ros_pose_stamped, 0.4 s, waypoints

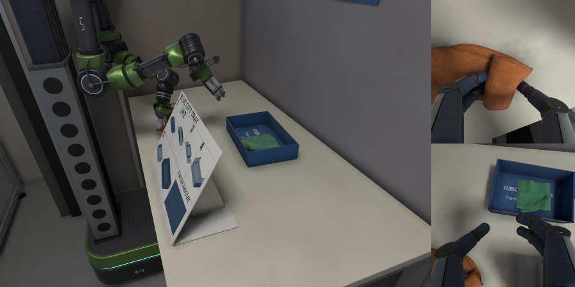R 462 -224 201, 50 0 -87, 16 -98 9, 42, tips 0 -30 145, 12 29 147, -12 29 146. L 257 -128 20, 1 2 -100, -62 -79 -3, 37, tips 0 27 146, 12 -27 147, -12 -27 146. Base. Camera 156 -1223 625, 24 81 -53, 95 -30 -4
right_pose: {position: {x: 0.4621, y: -0.2244, z: 0.2010}, orientation: {x: 0.962, y: 0.087, z: 0.256, w: 0.021}}
right_gripper: {position: 0.0422}
right_thumb: {thumb_x: 0.0000, thumb_y: -0.0305, thumb_z: 0.1453}
right_index: {index_x: 0.0115, index_y: 0.0287, index_z: 0.1466}
right_middle: {middle_x: -0.0115, middle_y: 0.0290, middle_z: 0.1465}
left_pose: {position: {x: 0.2570, y: -0.1278, z: 0.0196}, orientation: {x: -0.945, y: 0.326, z: -0.001, w: 0.014}}
left_gripper: {position: 0.0374}
left_thumb: {thumb_x: 0.0000, thumb_y: 0.0273, thumb_z: 0.1457}
left_index: {index_x: 0.0115, index_y: -0.0270, index_z: 0.1465}
left_middle: {middle_x: -0.0115, middle_y: -0.0273, middle_z: 0.1463}
base: {forward: 0.0000, left: 0.0000, turn_left: 0.000}

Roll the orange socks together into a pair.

right_pose: {position: {x: 0.4621, y: -0.2243, z: 0.2009}, orientation: {x: 0.962, y: 0.087, z: 0.256, w: 0.021}}
right_gripper: {position: 0.0429}
right_thumb: {thumb_x: 0.0000, thumb_y: -0.0307, thumb_z: 0.1456}
right_index: {index_x: 0.0115, index_y: 0.0288, index_z: 0.1467}
right_middle: {middle_x: -0.0115, middle_y: 0.0298, middle_z: 0.1469}
left_pose: {position: {x: 0.2609, y: -0.1222, z: 0.0191}, orientation: {x: -0.945, y: 0.326, z: 0.000, w: 0.011}}
left_gripper: {position: 0.0062}
left_thumb: {thumb_x: 0.0000, thumb_y: 0.0092, thumb_z: 0.1398}
left_index: {index_x: 0.0115, index_y: -0.0137, index_z: 0.1435}
left_middle: {middle_x: -0.0115, middle_y: -0.0132, middle_z: 0.1428}
base: {forward: -0.0001, left: 0.0002, turn_left: 0.000}
